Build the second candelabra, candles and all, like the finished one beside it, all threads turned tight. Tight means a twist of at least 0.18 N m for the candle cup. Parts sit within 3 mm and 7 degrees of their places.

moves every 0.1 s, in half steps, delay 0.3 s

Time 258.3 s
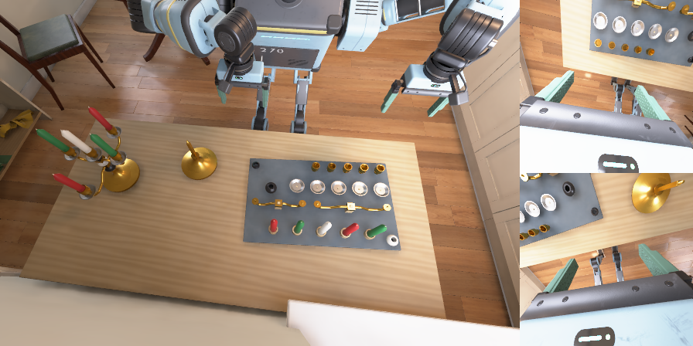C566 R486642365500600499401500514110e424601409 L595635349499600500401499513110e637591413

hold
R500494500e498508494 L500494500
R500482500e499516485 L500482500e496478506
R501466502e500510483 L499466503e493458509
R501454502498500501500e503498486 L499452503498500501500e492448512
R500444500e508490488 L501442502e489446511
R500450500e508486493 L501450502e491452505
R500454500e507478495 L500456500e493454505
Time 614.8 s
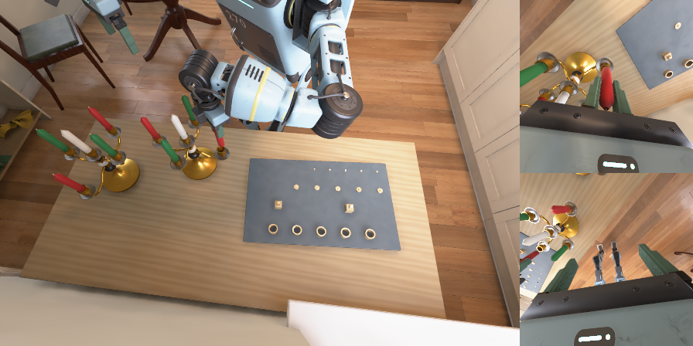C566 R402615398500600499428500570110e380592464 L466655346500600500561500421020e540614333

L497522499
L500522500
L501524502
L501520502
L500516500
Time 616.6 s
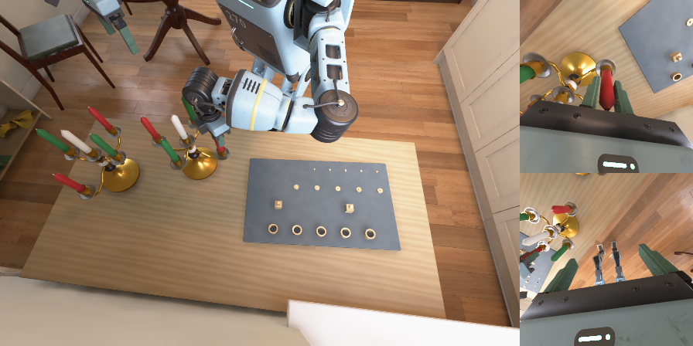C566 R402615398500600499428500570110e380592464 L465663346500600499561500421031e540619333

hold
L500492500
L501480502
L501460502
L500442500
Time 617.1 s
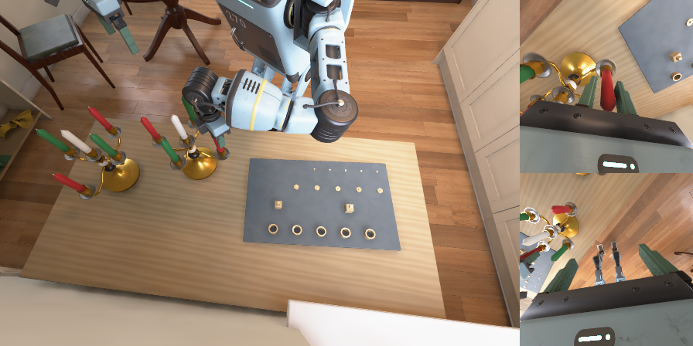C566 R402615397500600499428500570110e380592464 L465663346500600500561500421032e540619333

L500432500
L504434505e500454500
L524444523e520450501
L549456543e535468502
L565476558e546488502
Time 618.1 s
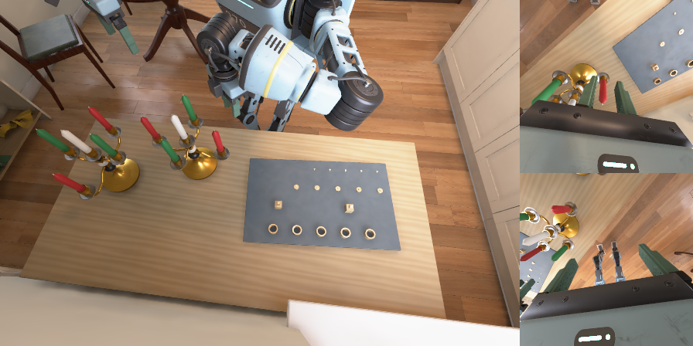C566 R402615397500600499428500570110e380592464 L482641361500600499561500421032e550606334

L511500513500500500527
L503500503
hold
hold
hold
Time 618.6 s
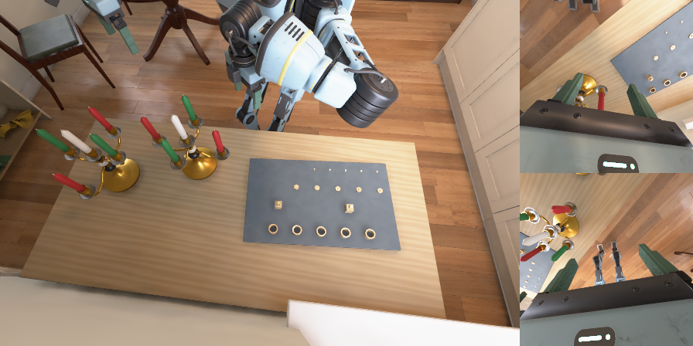C566 R402615397500600499428500570110e380592464 L489640368500600500561500421080e555605335

hold
hold
hold
hold
hold
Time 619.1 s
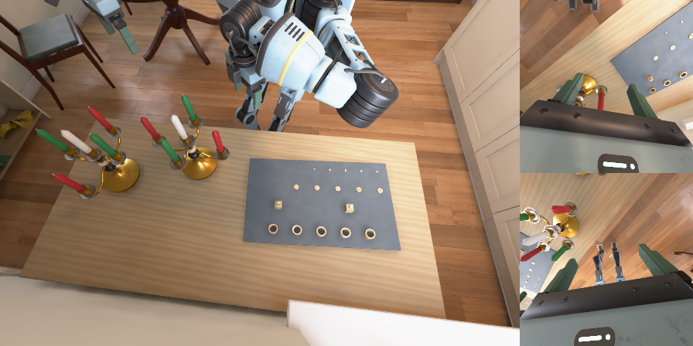C566 R402615397500600499428500570110e380592464 L489640368500600500561500421080e555605335

hold
hold
hold
hold
hold
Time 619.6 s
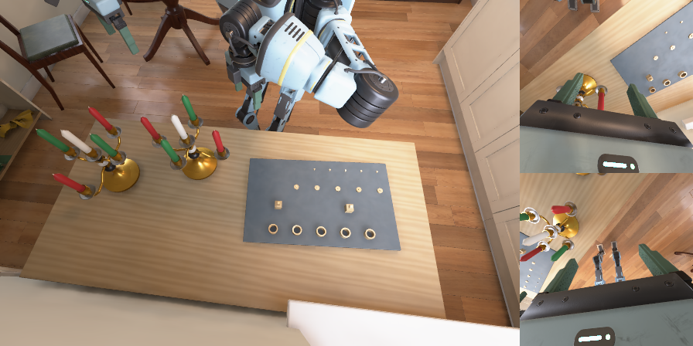C566 R402615397500600499428500570110e380592464 L489640368500600500561500421080e555605335

done
